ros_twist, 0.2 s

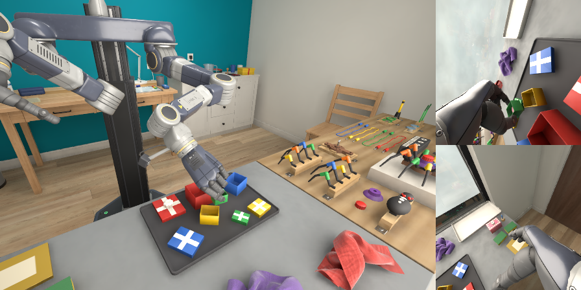R 582 -88 272, 24 62 -75, 72 -63 -29, 96, tips 15 -12 123, 21 106 124, 4 106 125, -13 107 122, -28 104 102. L 616 290 82, -6 58 -82, -99 -11 0, 13, tips 15 -27 124, 15 -66 125, 6 -44 66, -10 -41 60, -22 -41 54. Base. Camera 1029 140 451, -84 29 -45, 31 95 4

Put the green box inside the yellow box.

right_twist: {linear: {x: 0.000, y: 0.000, z: 0.000}, angular: {x: 0.00, y: 0.00, z: 0.00}}
right_gripper: {position: 0.096}
right_thumb: {thumb_x: 0.000, thumb_y: 0.000, thumb_z: 0.000}
right_index: {index_x: 0.000, index_y: 0.000, index_z: 0.000}
right_middle: {middle_x: 0.000, middle_y: 0.000, middle_z: 0.000}
right_ring: {ring_x: 0.000, ring_y: 0.000, ring_z: 0.000}
right_little: {little_x: 0.000, little_y: 0.000, little_z: 0.000}
left_twist: {linear: {x: 0.017, y: -0.042, z: -0.003}, angular: {x: 0.00, y: 0.01, z: -0.69}}
left_gripper: {position: 0.000}
left_thumb: {thumb_x: 0.000, thumb_y: 0.000, thumb_z: 0.000}
left_index: {index_x: 0.000, index_y: 0.000, index_z: 0.000}
left_middle: {middle_x: 0.000, middle_y: 0.000, middle_z: 0.000}
left_ring: {ring_x: 0.000, ring_y: 0.000, ring_z: 0.000}
left_little: {little_x: 0.000, little_y: 0.000, little_z: 0.000}
cmd_vel: {linear: {x: 0.000, y: 0.000}, angular: {z: 0.00}}
